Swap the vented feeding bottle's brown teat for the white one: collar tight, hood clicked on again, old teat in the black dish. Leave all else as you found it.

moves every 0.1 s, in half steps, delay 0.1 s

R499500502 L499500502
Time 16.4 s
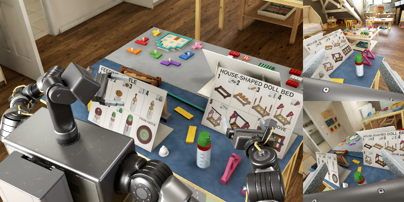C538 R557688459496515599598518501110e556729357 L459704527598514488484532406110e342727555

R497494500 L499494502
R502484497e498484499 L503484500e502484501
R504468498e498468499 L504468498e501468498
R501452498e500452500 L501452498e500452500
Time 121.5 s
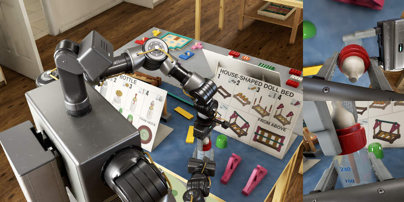C538 R538781518524505597597500476059e506759394 L536771514500600499436499423057e485668537

hold
hold
hold
L500502503503524500500e515508469
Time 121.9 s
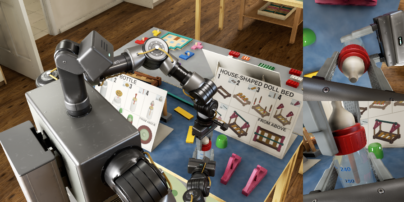C538 R538781518524505597597500476059e506759394 L536771514500600499428499431057e485667537

L500502503503546500500
L500502503501552498500e514502471
L500502503501544498500
L500502503501528498500e513506472
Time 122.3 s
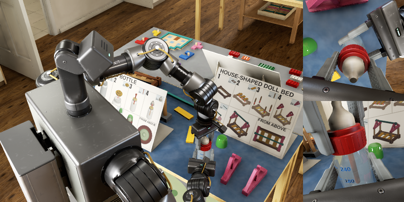C538 R538781518524505597597500476059e506759394 L536771513500600499413500450057e485667537

hold
hold
hold
L500502503501524498500
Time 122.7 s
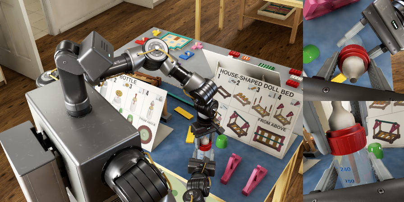C538 R538781518524505597597500476059e506759394 L536771514500600499408499461057e485668537

L500502503501546498500e516502472
L500502503501554498500
L499502504500546500500
L499502504500530500500
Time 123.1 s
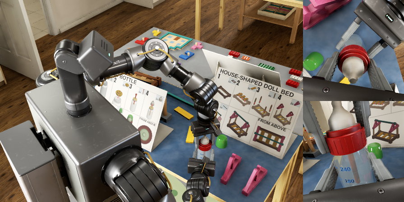C538 R538781518525505597597500475059e506759394 L536771513500600500402500482057e485668537

hold
hold
L499502502500508500520
hold
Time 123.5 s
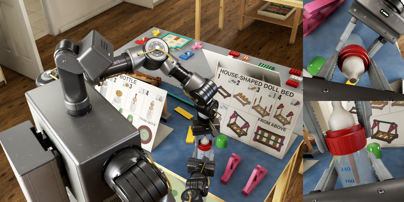C538 R538781518527505596596500473059e505759395 L536771514500600500400500492057e485667536

hold
hold
hold
hold
